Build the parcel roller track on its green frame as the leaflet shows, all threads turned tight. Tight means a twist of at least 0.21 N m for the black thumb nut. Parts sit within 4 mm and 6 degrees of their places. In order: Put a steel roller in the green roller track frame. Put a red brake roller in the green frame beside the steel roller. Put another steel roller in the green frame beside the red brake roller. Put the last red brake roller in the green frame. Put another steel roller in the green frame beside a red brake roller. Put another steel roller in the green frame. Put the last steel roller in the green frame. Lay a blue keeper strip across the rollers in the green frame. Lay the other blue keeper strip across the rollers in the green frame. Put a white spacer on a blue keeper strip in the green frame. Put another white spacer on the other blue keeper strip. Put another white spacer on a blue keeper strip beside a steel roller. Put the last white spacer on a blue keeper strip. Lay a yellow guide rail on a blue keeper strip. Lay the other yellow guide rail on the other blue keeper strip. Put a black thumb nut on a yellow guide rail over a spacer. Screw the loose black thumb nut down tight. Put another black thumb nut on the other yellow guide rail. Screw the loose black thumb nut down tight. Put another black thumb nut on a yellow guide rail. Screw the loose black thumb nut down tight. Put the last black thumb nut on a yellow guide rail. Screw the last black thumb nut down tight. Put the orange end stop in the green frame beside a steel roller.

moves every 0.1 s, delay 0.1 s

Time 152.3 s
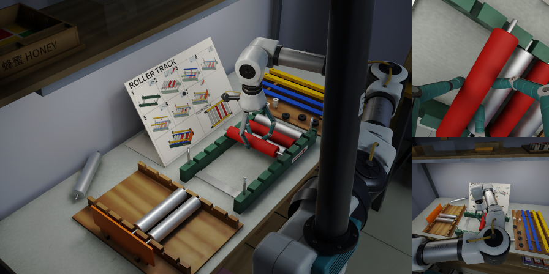C537 R536731543509599511563486576042t500468704i523511699m478512698e614659507

hold
hold
hold
R500498499500501501500
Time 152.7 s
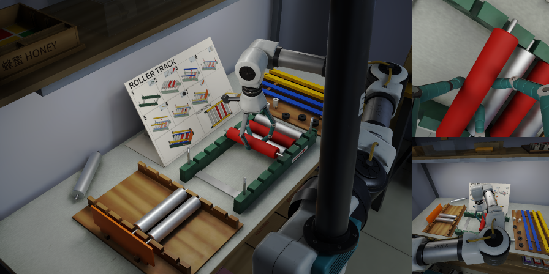C537 R536732543510599511563486576042t500468704i523511699m478512698e613659507

R500498499501501502500
R500501499
R500505499
R500510498
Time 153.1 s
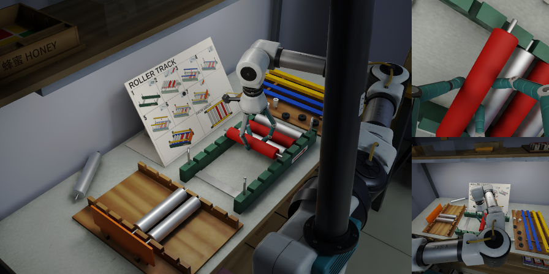C537 R535732543508599511564486576042t500468704i523511699m478512698e614659507

R499514498
R500516498
R500515498
R500510499
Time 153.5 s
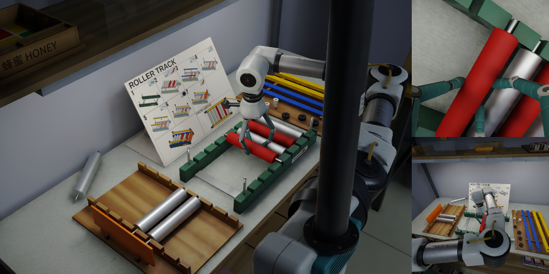C537 R535738543508599511564486576042t500468704i523511699m478512698e614660507

hold
R500500498
hold
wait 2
R500498498t500516497i500502501m499501501
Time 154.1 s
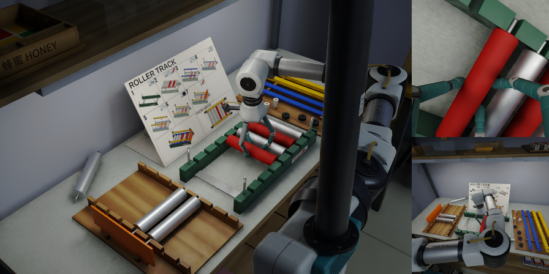C537 R535740543508599511564486576042t500468704i523511699m478512698e614661507

Rt500505499i500501500
Rt500499500i500499500m500499500
Rt500497500i500497499m500497499
Rt500497500i501498499m499498499
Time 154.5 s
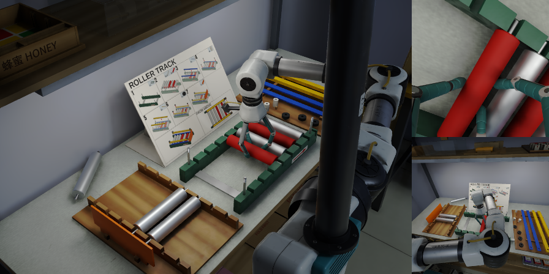C537 R535740543508599511564486576046t500468704i524515700m477515700e614661507

Rt500498500i502499500m498500500
Rt500496499i505502500m494502500
Rt500493497i512506500m488506500
Rt500496497i512507500m489506500
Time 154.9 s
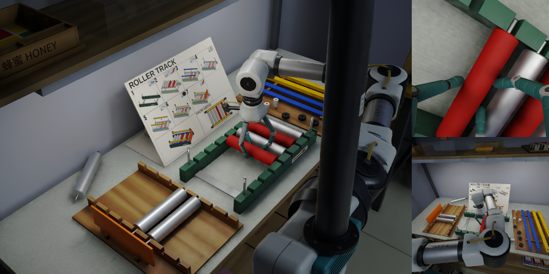C537 R535740543508599511564486576051t500464704i526514699m475514699e614661507

Rt500500497i505504500m495504500
Rt500503499
Rm501501501
R500497499t500502500i499502501
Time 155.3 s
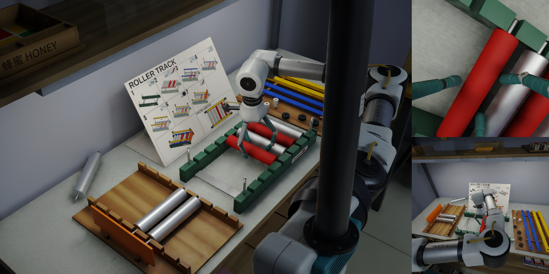C537 R535740543508599511564486576067t500461700i536519699m465519699e614661507

R500489499i499502501
R500480498
R497472495500497500500i499501500
R493469489499494500500i499499500m501499500
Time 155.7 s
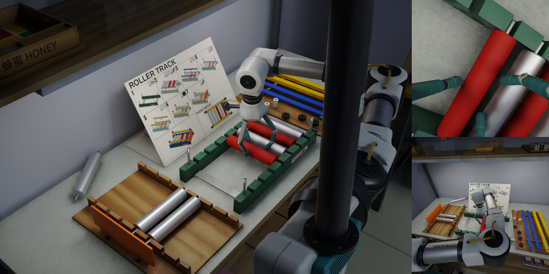C537 R535737543508599511564486576065t500463700i535521700m466520700e614660507

R485475481499489500500i498498500m502498500
R478484472499484500500i498498500
R470492462498478500500
R464497453498473500500e481492508
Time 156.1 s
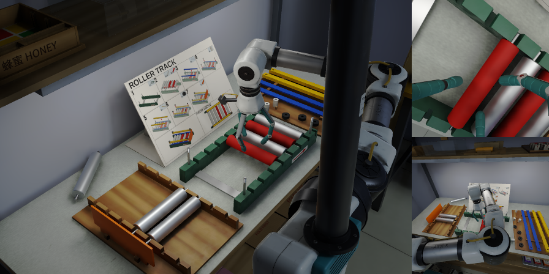C537 R532730540507599511558487581063t500463700i533520700m467519700e612659508

R458498447498468500500e474490510
R455498443498466500500e469487511
R454499441498465500500
R453499441499465501500
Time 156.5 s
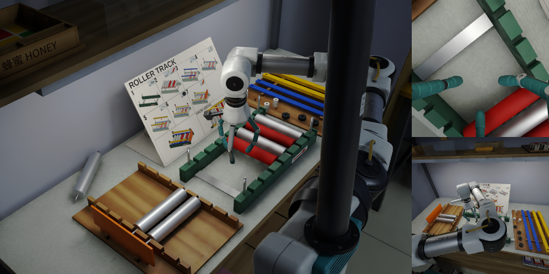C537 R517729522503599511524489596062t500463700i533519700m468518700e604655511

R454499441499465501500
R454499440499465501500
R454499441500464501500e450489506
R454499441500464501500e446489503
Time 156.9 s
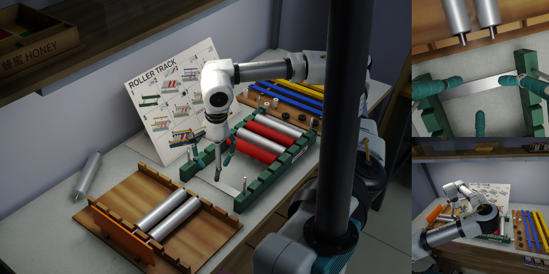C537 R501729503498599510484490598062t500463700i533519700m468518700e589652515

R454499442501465501500e445488501
R456499444501467501500
R461500450501471501500
R467499457501475501500
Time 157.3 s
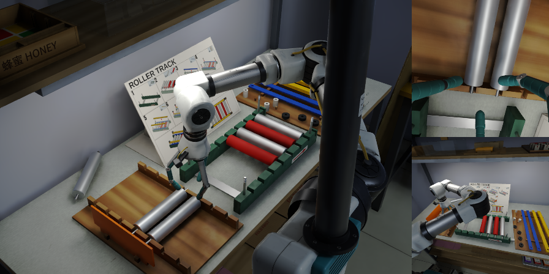C537 R485729484494599510446488583062t500463700i533519700m468518700e568647515

R475500466501480501500
R482502475501485501500
R489507485
R494511492500496501500
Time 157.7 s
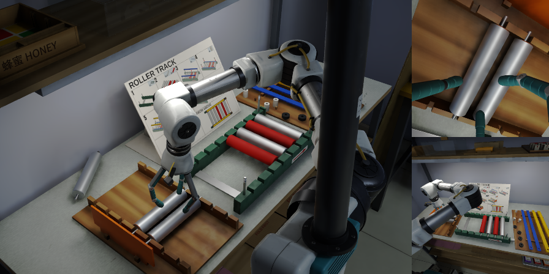C537 R475729472491599509426487566062t500463700i533519700m468518700e555646514

R498509496
R500505498
hold
hold
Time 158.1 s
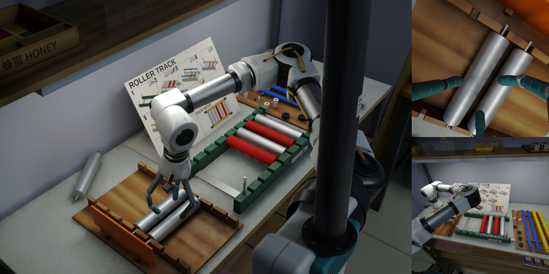C537 R473733470490599509424486564062t500463700i533519700m468518700e552648514

hold
R500506500t500503499i496498499m504498499
R500513500t500513497i484490496m516491496
R500520500t500504499i495497499m505498499e499509501
R499521499t500497501i503502501m496502501e499507501
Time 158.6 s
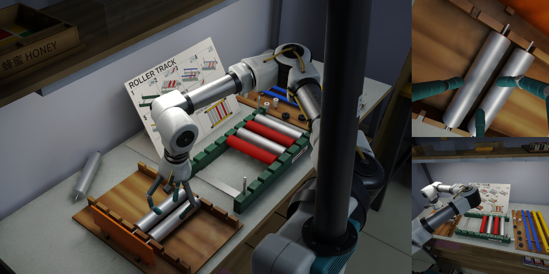C537 R473734470490599509424487564049t500468698i526515698m474515698e553649514

R499520499t500494502i508505502e499508501
R500516498
R501511499
hold
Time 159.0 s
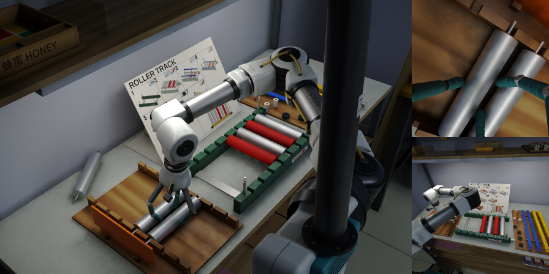C537 R473741470490599509424487564055t500465700i529517699m470517699e551651514

hold
R500499498
hold
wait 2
Rt500514500i494496500m507497500
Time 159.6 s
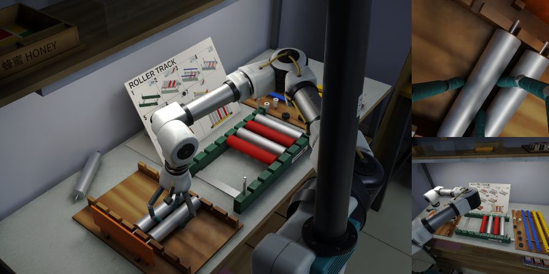C537 R473743470490599509424486564056t500466700i530517699m470517699e551652514

Rt500516500
Rt500517499i495497500m506497500
Rt500520498i493495500m506494500
Rt500519497i491491499m507490499
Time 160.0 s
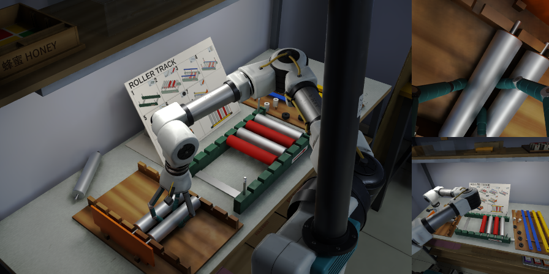C537 R473743470490599508424487564047t500472702i526517700m475517700e551652514

Ri490488498m508487498
Ri492485497m507484497
Ri494483496m506482496
Ri496482495m505480495
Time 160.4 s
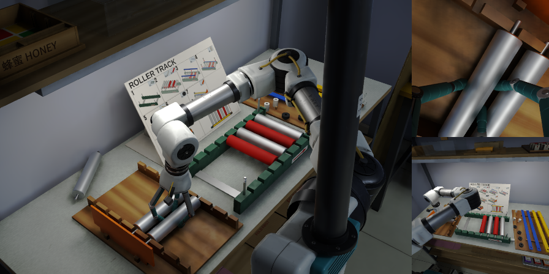C537 R473743470490599509424487564041t500472703i521515700m478515700e551652514

hold
hold
hold
hold
R501489498
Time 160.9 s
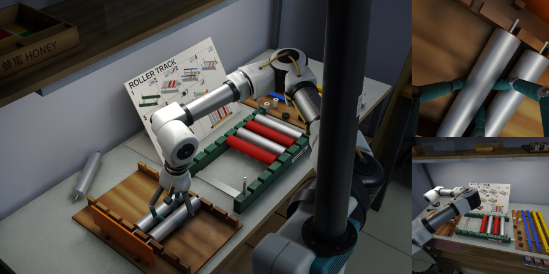C537 R473743471489599509424486564041t500470703i521512699m478512699e551652514

R501477498
R501460498
R501448499
R503440503500503500500
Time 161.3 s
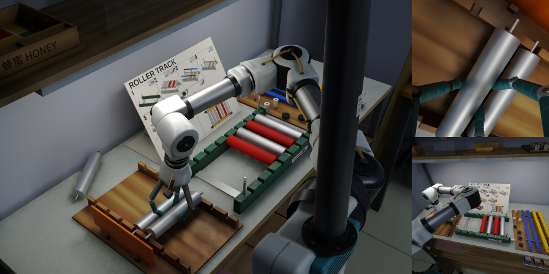C537 R473735470489599509424486564041t500469703i521511699m478511699e552650514

R508440509500507500500e521475498
R517448520499515499500
R527460530498522499500
R534475540498529499500
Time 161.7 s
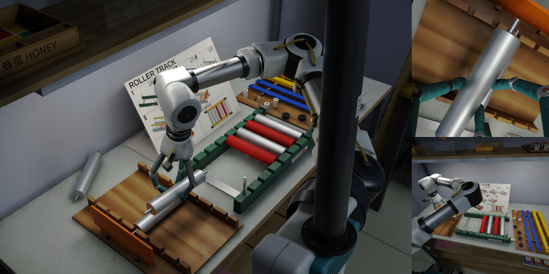C537 R476717475491599509431487571041t500469703i521511699m478511699e558642513

R539488546498534499500
R543496550499537498500e553508502
R545501553499540498500e553511500
R546502555500541498500e554511498
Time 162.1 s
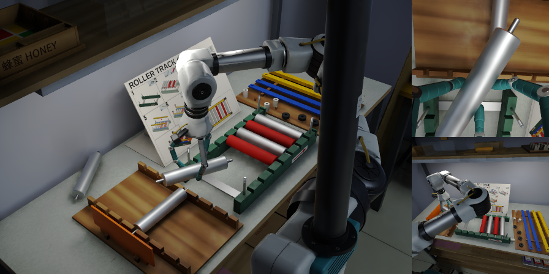C537 R490713491495599509464490593041t500469703i521511699m478511699e574643515

R547502555500541499500
R547502555501541499500
R546502555502540499500
R544502552502539498500
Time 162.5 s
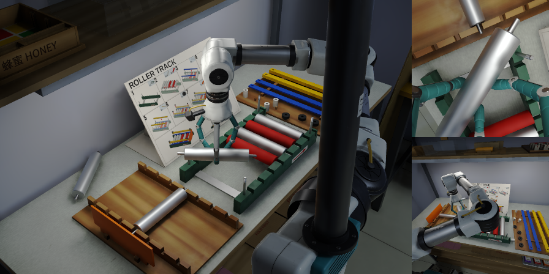C537 R506714510501600510511490599041t500469703i521511699m478511699e592647513

R542503548502536498500
R537510543503533499500
R532519538503528499500
R524529528503521499500
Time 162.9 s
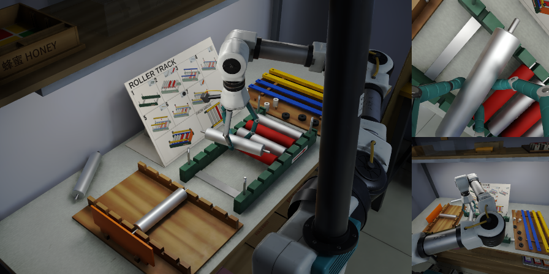C537 R521717526507599510550488586041t500469703i521511699m478511699e603652511

R516534518502514499500e511510498
R508532508e506508499
R503525502501503500500e504504500
R501514499
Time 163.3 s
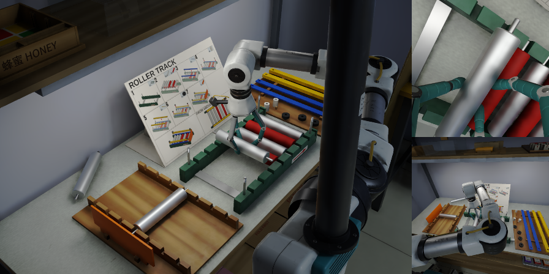C537 R526729533509599511563486576041t500469703i521511699m478511699e607656510

hold
hold
R500498498
hold
hold
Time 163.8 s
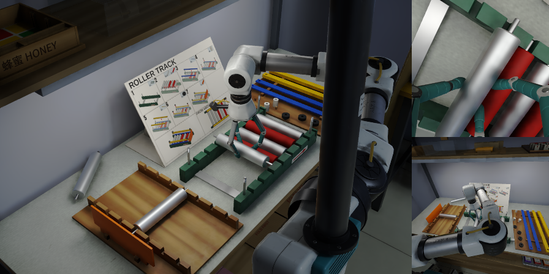C537 R526731533509599511563486576041t500469703i521511699m478511699e607656510

R501500498
R501502499499499500500
R501505499
R501507499
R500510498
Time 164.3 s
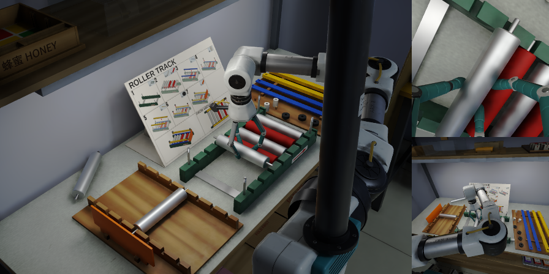C537 R527733533509599510563486577041t500469703i521511699m478511699e608656510

R500513498
R500516498
R500515498
R500510498
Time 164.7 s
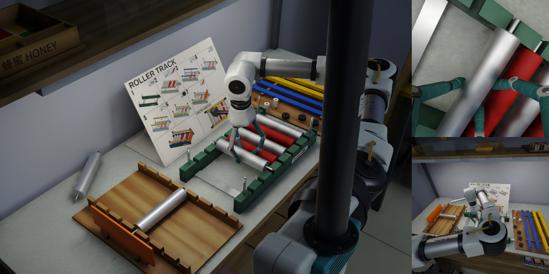C537 R527738533509599510563486577041t500469703i521511699m478511699e607657510

hold
hold
R500498499
hold
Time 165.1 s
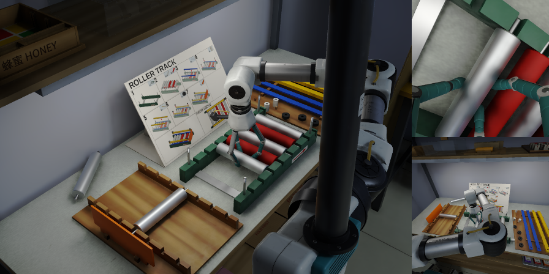C537 R527741533509599510563486577041t500469703i521511699m478511699e607658510

hold
R500498498t500511498i501501500m500501500
Rt500501500i499500500m500500501
Rt500499500i501500500m499499500
Rt500497500i502498500m499498500
R500499499t500498500i503499500m498499500
Rt500498500i503500500m497500500
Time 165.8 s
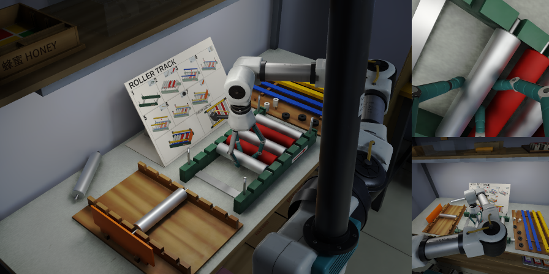C537 R527741533509599510563486577044t500466704i522513699m477513700e607658510

Rt500494498i509504500m491504500
Rt500494497i512507501m488507500
Rt500498497i508506501m493506500
Rt500502498
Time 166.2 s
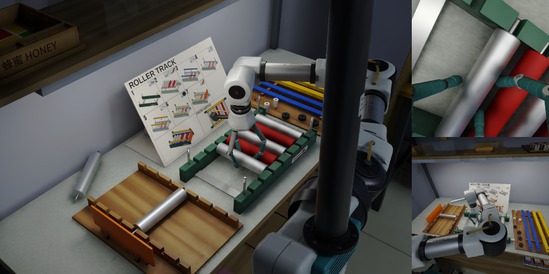C537 R527741533509599510563486577060t500461702i531516699m469516700e607658510

Rm499503500
Rm499503500
R501493499t500501500i502503500m499504500
R501484499
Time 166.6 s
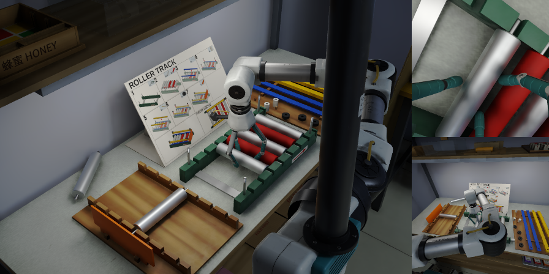C537 R527741533509599510563486577063t500463700i533518700m467518699e607658510

R501475498
R501471497m499503500
R497474493500502500500i498499500m501499500
R491481487500505500500i497498500m502497500
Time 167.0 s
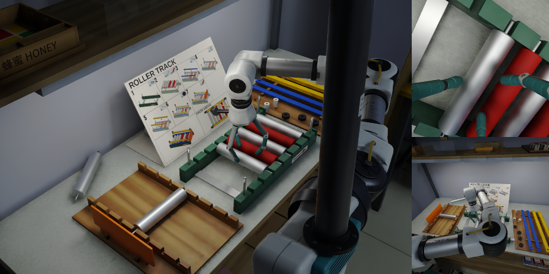C537 R527735533509599510563486577066t500463700i535521700m466521699e608657509

R480489478500510500500i497498500
R469494468499515501500e472490509
R457496459499523502500e460486512
R449496452499533502500
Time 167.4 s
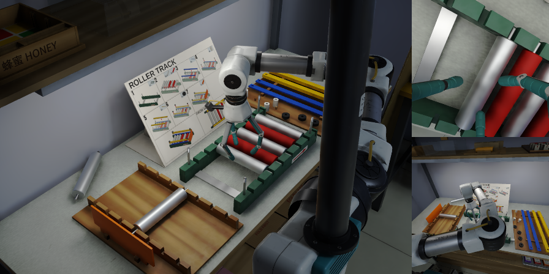C537 R522730527510599509570487570061t500463700i532519700m468519699e603655511

R445497448499541502500i500499500
R443498447499545502500
R442498447499547502500e440492505
R442498447499548501500e437490501
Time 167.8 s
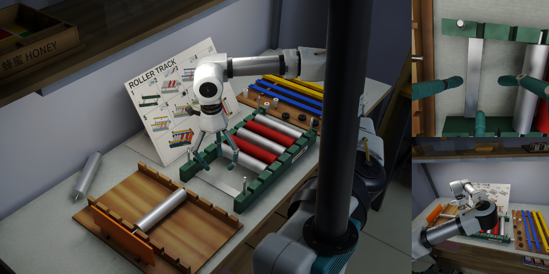C537 R504729511510599504593489536061t500463700i532518700m468518699e584650515

R443499447499549500500
R443499447499548499500
R447499450499545499500
R453499455499540498500
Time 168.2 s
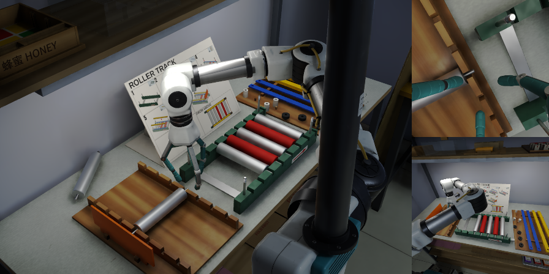C537 R484729493511599497598489481061t500463700i532518700m468518699e562647515

R462499463500533498500e459496490
R471500471500526499500
R480504479500518500500
R488509486500510500500
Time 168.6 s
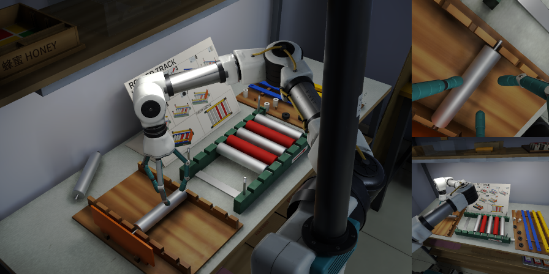C537 R469729480511599492581486444061t500463700i532518700m468518699e546646512

R494511491
hold
hold
hold
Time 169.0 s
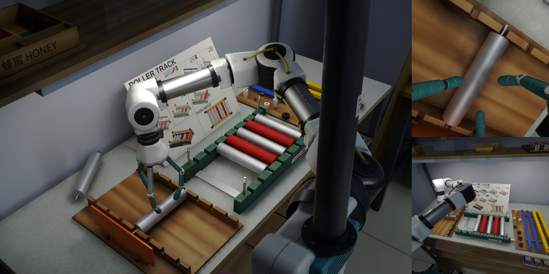C537 R466733477511599491576486437061t500463700i532518700m468518699e542647511

hold
hold
R501506499t500503499i496498499m504498499
R501513499t500513497i484491496m516491496
R501519499t500503499i496498499m504498499
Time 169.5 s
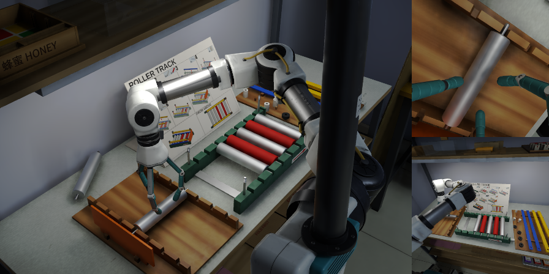C537 R466734476511599491576486437055t500466699i529517699m471517699e542647511

R500520498t500497501i504502501m496502501
R500519498
R500516498
R500510499m499501501
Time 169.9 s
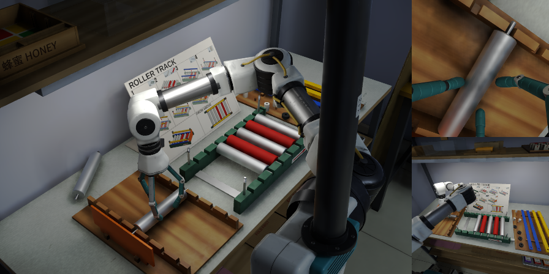C537 R466741476511599491576486437055t500465699i529517699m471517699e541651511

hold
hold
hold
Rt500512500i493497500m507496500
Rt500515501
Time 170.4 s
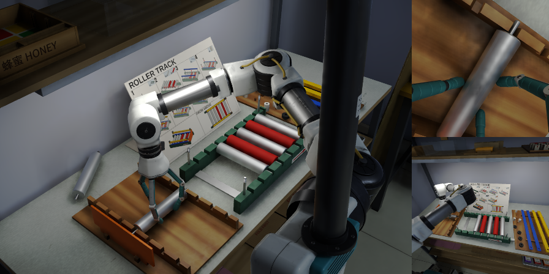C537 R466743476511599491576486437056t500466699i530517699m470517700e541652511

Rt500515501
Rt500518499i495494500m505495499
Rt500523496i494491500m506492499
Rt500528492i493488499m507489498
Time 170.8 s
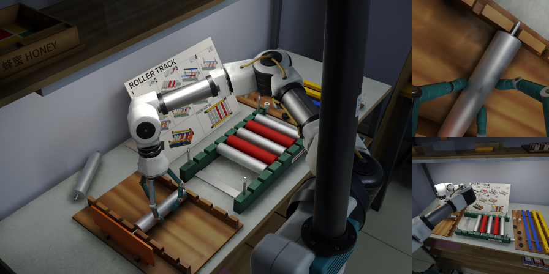C537 R466743477510599491576486437046t500471703i524517700m475516700e541652511

Ri493485498m508487497
Rt500528492i493482496m509484496
Ri493479495m509480495
hold
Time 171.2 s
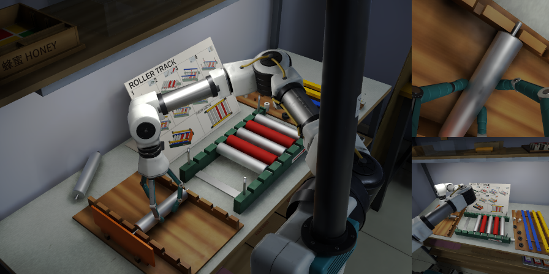C537 R466743477510599491576486437044t500473702i523517701m476517700e541652511

hold
hold
R500489498
R500477499
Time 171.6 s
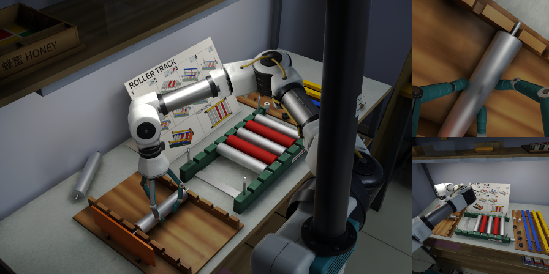C537 R466743476511599491576486437043t500473703i523516700m477516700e541652511

R500459499
R501445499
R505437503500496500500e511472498
R511437507500491501500
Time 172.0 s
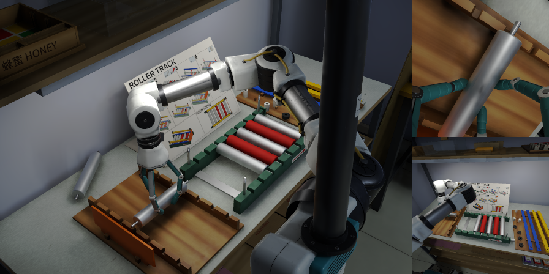C537 R466733477510599491576486437043t500472703i523515700m477516700e542648511

R521446517500482501500
R531458525501473502500
R539475532501466502500
R543486536501462502500
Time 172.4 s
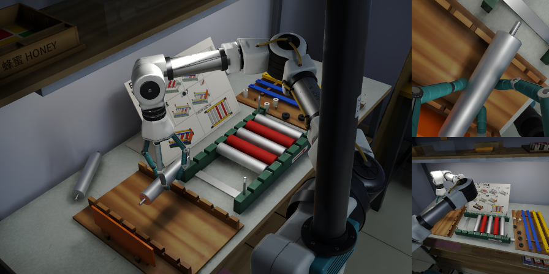C537 R472714482510599493586488451043t500472703i523515700m477516700e550640511

R545494539501461501500e551508509
R546496540501459501500e551508506
R547497539502459500500e552509504
R548498539502458500500e554512502
